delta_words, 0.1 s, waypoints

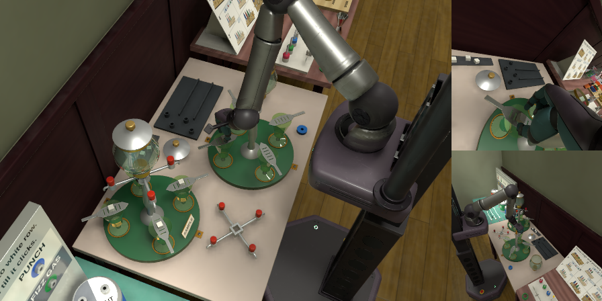R 17 1168 914, 0 100 0, -40 0 91, 16, tips 15 25 124, 15 69 125, 7 44 72, -10 41 65, -22 40 56. Base. Camera 1335, 2 81 59, 100 -2 0

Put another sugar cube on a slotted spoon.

R left 17 up 21 tipaway 0 open 1t500500500i500500500m500500502r500500501l500500501 B500499500
